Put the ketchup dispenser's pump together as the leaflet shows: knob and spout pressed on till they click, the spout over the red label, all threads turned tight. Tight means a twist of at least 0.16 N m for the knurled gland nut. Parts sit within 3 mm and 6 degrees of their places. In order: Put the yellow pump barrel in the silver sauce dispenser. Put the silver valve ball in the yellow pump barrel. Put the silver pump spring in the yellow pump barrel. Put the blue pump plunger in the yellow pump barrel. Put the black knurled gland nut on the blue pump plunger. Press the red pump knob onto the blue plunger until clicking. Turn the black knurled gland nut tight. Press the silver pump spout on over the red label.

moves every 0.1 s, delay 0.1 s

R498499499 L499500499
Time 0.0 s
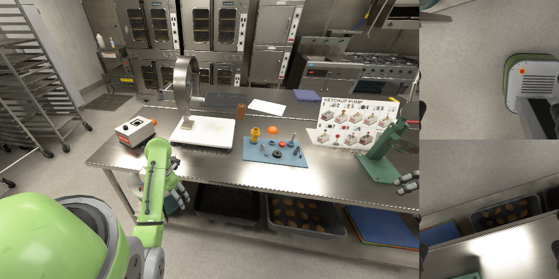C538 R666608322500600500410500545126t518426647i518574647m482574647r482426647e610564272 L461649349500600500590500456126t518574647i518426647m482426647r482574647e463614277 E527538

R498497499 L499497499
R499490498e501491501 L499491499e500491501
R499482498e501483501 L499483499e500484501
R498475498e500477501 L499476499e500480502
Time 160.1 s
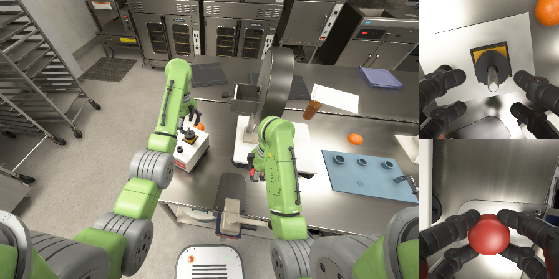C553 R546649325500600500502500400015t519485646i518515646m482517645r482483646e551613252 L477633373500600501569499573046t518531647i518470646m482469647r482531647e464600303 E500553

R466499500i505481493m506474486r508523491 L485492466
R456499501i505481493m506474486r508523491 L481506461499499500500
R449498503t498519490i505479492m506472484r508525489 L480519459e489511461
R448495507t498521489i505476490m506469482r508528487 L481528460
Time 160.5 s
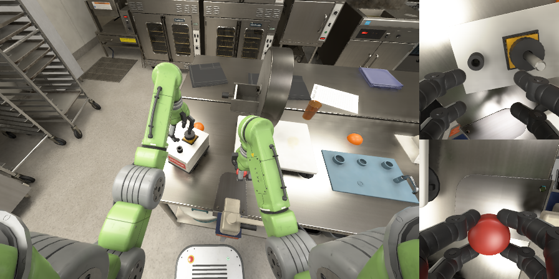C553 R531649326501600500502500400015t519485646i518515646m482517645r482483646e549614255 L471631359500600501568499573046t518531647i518470646m482469647r482531647e460596289 E500553

R450490512t498523487i505472487m506466479r507531484 L482534461
R453485518t498524486i505471486m506465478r507532483 L483533461
R456479523i505471486m506465478r507532484 L482528459498499501500
R459476527t498524487i505471486m506465478r507532484 L482519459
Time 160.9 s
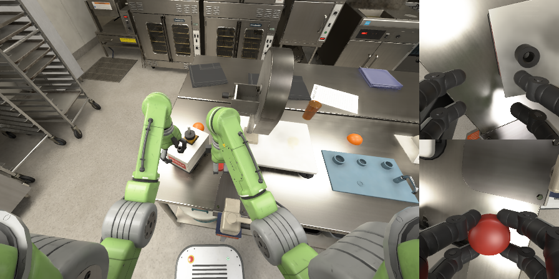C553 R510645332501600499502499400014t519485645i518515646m482517645r482483645e542610266 L463644342500600501568499573046t518531647i518470646m482469647r482531647e456607271 E500553

R461474529i505470486m506465478r507532484 L483511461499499500500e494513465
R463475531i505470486m506465478r507532484e475474535 L486505469e496510473
R467476535i505470486m506465478r507532484e476470535 L491502478e498504489
R472479541i505470486m506465478r507532484e477469537 L496501488e499499491
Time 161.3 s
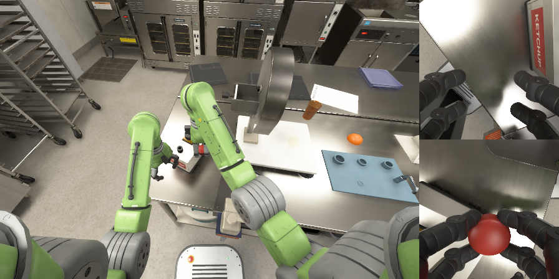C553 R492635346501600499502499400014t519485645i518515646m482517645r482483645e530599282 L457648328500600501567499574046t518531647i518470646m482469647r482531647e454614256 E500553

R477483546i505470486m506465478r507532484 L499502495
R481485547i505470486m506465478r507532484
R484487544i505470486m506465478r507532484 L501500499
R488488537i505470486m506465478r507532484
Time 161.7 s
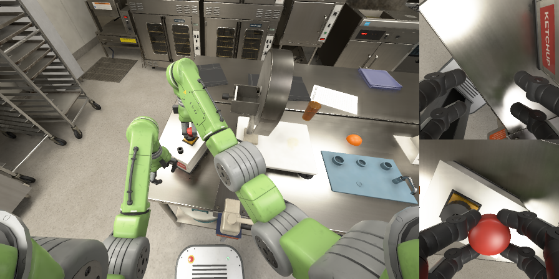C553 R482629365501600498502498400014t519485645i518515646m482517645r482483645e520588299 L456650325500600500567500574046t518531647i518470646m482469647r482531647e454615253 E500553

R492490527i505470486m506465478r507532484
R497493516i505470486m506465478r507532484
R501496506i505470486m506465478r507532484
Rt498521489i505475489m506468481r508527487
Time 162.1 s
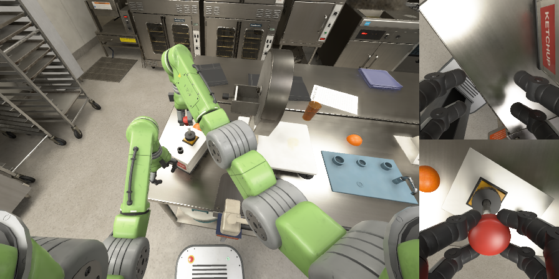C553 R478626375501600499502499400014t519485645i518515646m482517645r482483645e515580309 L456650325500600500567500574046t518531647i518470646m482469647r482531647e454614252 E500553

R502499499501500501500t498517492i505480493m506474486r508522492
Ri505480493m506474486r508522492
Ri505480493m506474486r508522492
Ri505480493m506474486r508523491
R502500500i505480493m506474486r508523491 L501500499
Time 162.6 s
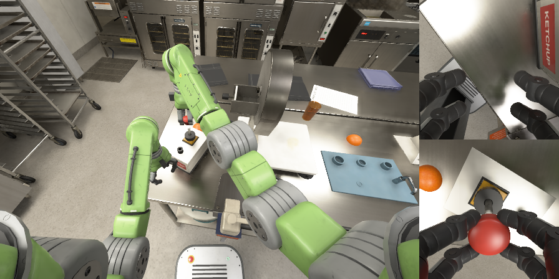C553 R478626375500600500502500400015t519485646i518516646m482517645r482483645e515580310 L456650325500600500567500574046t518531647i518470646m482469647r482531647e453614253 E500553

Ri505480493m506474486r508523491
Ri505480493m506474486r508523491
Ri505480492m506474486r508523491
Ri505480492m506474486r508523491
Ri505480492m506474486r508523491
R501502498i505480493m506474486r508523491
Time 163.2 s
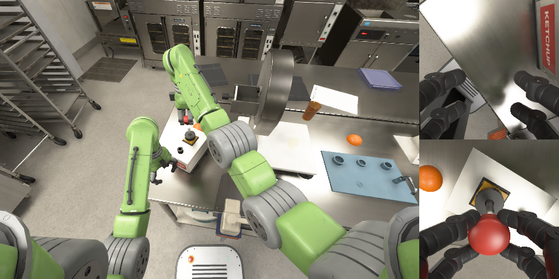C553 R478626376500600500502500400015t519485646i518515646m482517645r482483645e515580310 L456650325500600500567500574046t518531647i518470646m482469647r482531647e453615253 E500553

R502505498i505480493m506474486r508523491
R502509498i505480493m506474486r508523491
R502511498i505480492m506474486r508523491
R502511498i505480492m506474486r508523491
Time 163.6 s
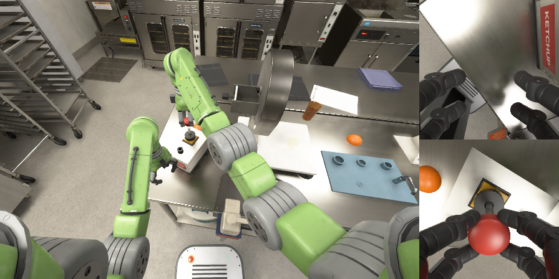C553 R478629375500600500502500400015t519485646i518515646m482517645r482483645e516582309 L456650325500600500567500574046t518531647i518470646m482469647r482531647e454615253 E500553

R501509498i505480492m506474486r508523491
R501508499i505480492m506474486r508523491
R501507499i505480492m506474486r508522491
R502505498i505480492m506474486r508522491
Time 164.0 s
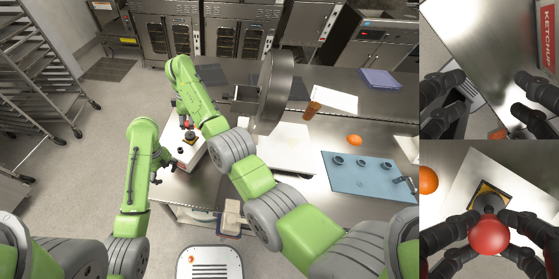C553 R478634375500600500502500400015t519485646i518515646m482517645r482483645e516586309 L456650325500600500567500574046t518531647i518470646m482469647r482531647e453615253 E500553

R502503498i505480492m506474486r508523491
Ri505480493m506474486r508523491
Ri505480492m506474486r508523491
Ri505480492m506474486r508522491
Ri505480492m506474486r508522491
Ri505480492m506474486r508523491
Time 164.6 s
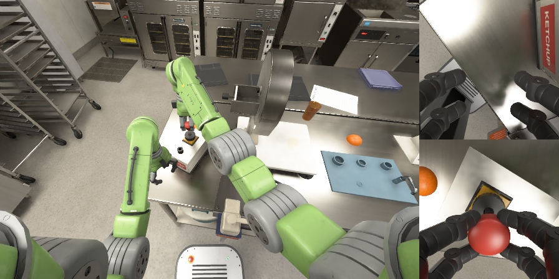C553 R479635375500600500502500400015t519485646i518515646m482517645r482483645e516587309 L456650325500600500567500574046t518531647i518470646m482469647r482531647e454615253 E500553

Ri505480492m506474486r508523491
R501498498i505480492m506474486r508523491
Ri505480492m506474486r508522491
Ri505480492m506474486r508522491
Ri505480492m506474486r508523491
Ri505480492m506474486r508523491
Ri505480492m506474486r508522491
R501500498i505480492m506474486r508522491
R501502498i505480492m506474486r508522491
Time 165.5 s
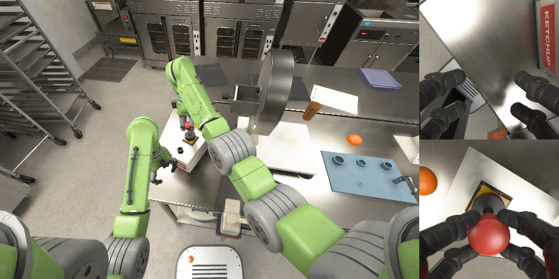C553 R479635375500600500502500400015t519485646i518515646m482517645r482483645e516587309 L456650325500600500567500574046t518531647i518470646m482469647r482531647e454615253 E500553

R501504499i505480492m506474486r508523491
R501506499i505480492m506474486r508523491
R501507498i505480492m506474486r508522491
R501511498t498520490i505477490m506471483r508526489 L501500499
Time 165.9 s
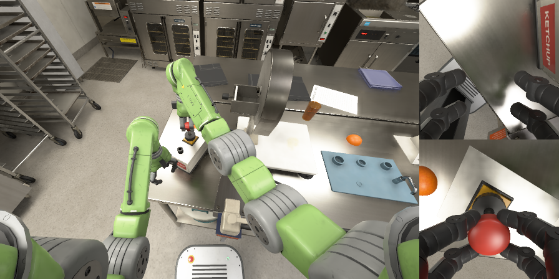C553 R478636376500600501502501400014t519485646i518515646m482517645r482483645e516588309 L456650325500600500567500574046t518531647i518470646m482469647r482531647e453615253 E500553

R501513498t498522489i505473488m506468481r508529487
R502514498t498524487i505470486m505465478r508532484
Rt500523488i500467481m500468483r500534482
hold
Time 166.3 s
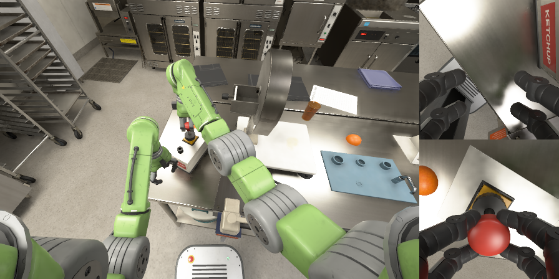C553 R478637377500600501502501400014t519485645i518515645m482517645r482483645e515588310 L456650326500600500567500574046t518531647i518470646m482469647r482531647e453615254 E500553

hold
R502510498
R502505498
R502497498
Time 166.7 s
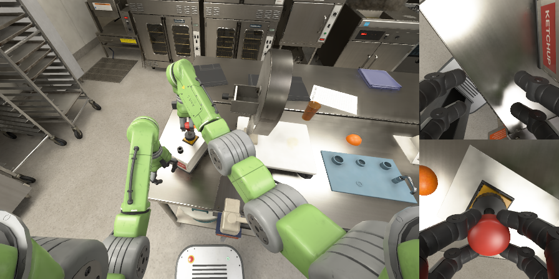C553 R478637376500600501502501400013t520486645i518515645m482517645r482483645e516588310 L456650326500600500567500574046t518531647i518470646m482469647r482531647e453615254 E500553

R501489498
R501484498t498520491i500470485m500471486r500531485
R501484497t498515494i500476490m500478491r500524490
R502488497m500478490
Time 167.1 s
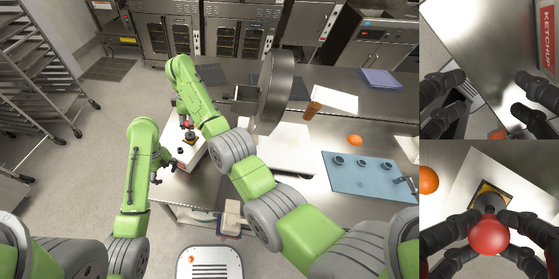C553 R479632375500600500502500400013t520486645i518515645m482517645r482483645e516586308 L456651325500600500567500574046t518531647i518470646m482469647r482531647e454615252 E500553

R501493497t499517492i500474488m500475488r500526488
Rt499519490i500471485m500472486r500529486
R501498499t499522488i500468482m500469483r500532483
Ri500466481m500467482r500534482
